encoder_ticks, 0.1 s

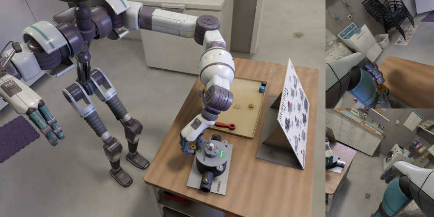R joints 103 94 -42 126 -88 87 -146, 497 -456 1292, 0 0 -100, 100 0 0, 119, tips 21 -14 152, 30 130 154, 6 130 155. L joints 104 27 -89 83 112 -63 -59, 722 -51 920, 0 1 -100, 28 96 1, 21, tips 22 -35 153, 34 -77 154, 9 -76 155. Torso joints 464. Base. Camera 1124 -569 1795, -52 49 -69, 76 64 -12
3223,3120,1567,3486,1049,3044,382,119,21,-14,152,30,130,154,6,130,155,3236,2357,1032,2993,3323,1330,1382,21,22,-35,153,34,-77,154,9,-76,155,464,0,0,2048

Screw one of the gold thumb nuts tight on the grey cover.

3221,3121,1565,3485,1047,3041,381,119,21,-14,152,30,130,154,6,130,155,3267,2404,975,3086,3222,1487,1662,29,23,-31,153,34,-82,154,9,-83,155,465,0,0,2048
